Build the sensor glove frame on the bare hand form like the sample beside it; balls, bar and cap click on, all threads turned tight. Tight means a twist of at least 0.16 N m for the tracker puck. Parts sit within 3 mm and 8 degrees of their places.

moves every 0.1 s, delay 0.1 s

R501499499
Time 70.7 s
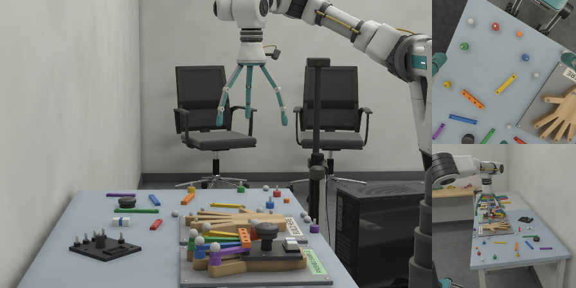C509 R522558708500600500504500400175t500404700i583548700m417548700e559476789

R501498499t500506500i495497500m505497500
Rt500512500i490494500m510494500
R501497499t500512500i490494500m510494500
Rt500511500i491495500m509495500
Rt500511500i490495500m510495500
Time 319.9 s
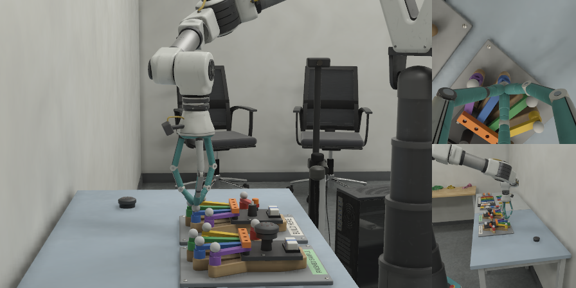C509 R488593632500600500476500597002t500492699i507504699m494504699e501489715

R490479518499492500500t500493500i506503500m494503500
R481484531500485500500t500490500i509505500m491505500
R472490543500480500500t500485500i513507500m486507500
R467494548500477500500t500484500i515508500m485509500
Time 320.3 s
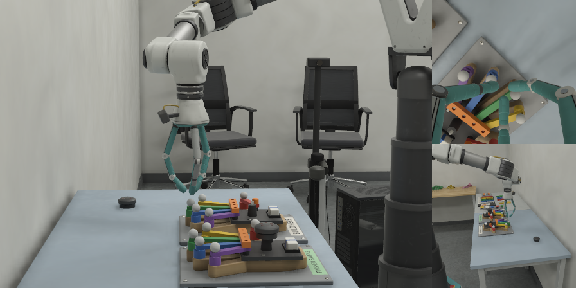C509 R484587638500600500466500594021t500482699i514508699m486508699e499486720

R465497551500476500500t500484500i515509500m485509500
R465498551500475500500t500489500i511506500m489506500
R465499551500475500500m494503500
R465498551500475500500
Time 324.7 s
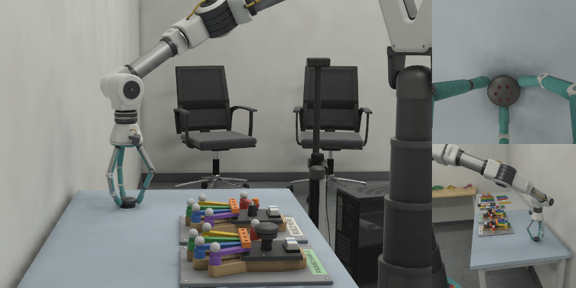C509 R441609698500600500400500507045t500471699i525514700m475514700e501490747

Rt500506498i491495497m508495497
Rt500510497i486492496m513492496
hold
Ri488493497
hold
Rm512494497
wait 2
R502490500
R502480499
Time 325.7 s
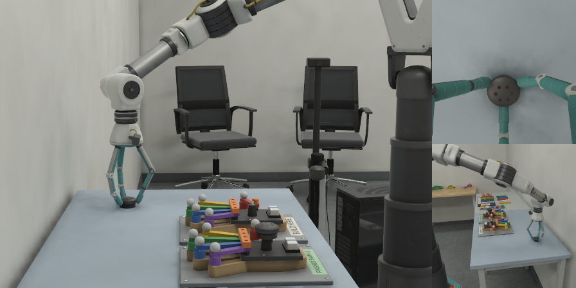C509 R441609698500600500400500507041t500472698i523513699m477513699e500489747

R504463498500499500500
R508451495500497500500
R516443489500494500500
R526443482500489500500
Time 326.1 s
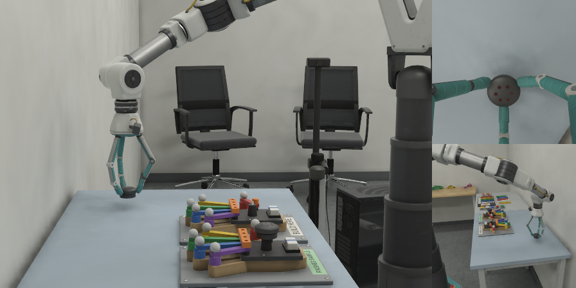C509 R442600697500600500400500506041t500472698i523513699m477513699e499484752

R537453473500484499500
R546465467501480499500
R552480462501477499500
R554490460500476500500e497497492
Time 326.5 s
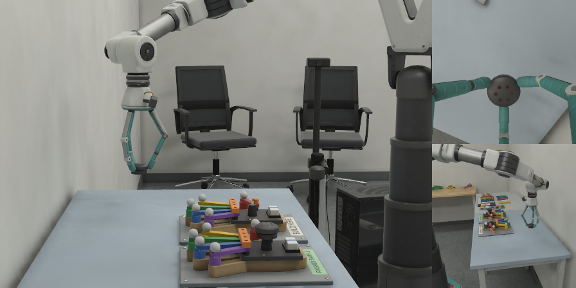C509 R452584689500600500400500490041t500472698i523513699m477513699e499476758

R555496460500476500500
R555498460500476500500
R556498460500476499500
R555499459500476499500
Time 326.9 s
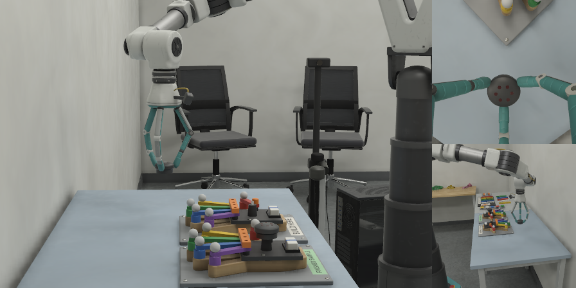C509 R469582676499600500407499463041t500472698i523513699m477513699e498475754

R555499460500476499500
R555499460500476499500
R555498460500476500500
R555498460500475500500
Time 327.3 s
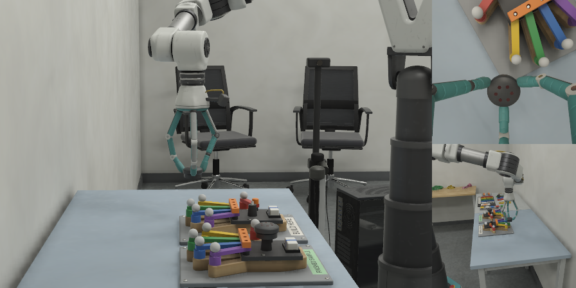C509 R488582663500600500421500439041t500472698i523513699m477513699e497478746

R555498460500475500500
R554499460500476500500e501507460
R552500462500477500500
R548501465500479500500
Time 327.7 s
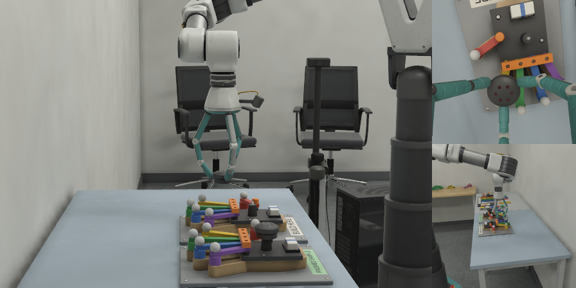C509 R506582649500600500442500419041t500472698i523513699m477513699e497481733

R538503473500483500500
R528504481499488500500
R516504490
Rt500508498i487494496m512492496
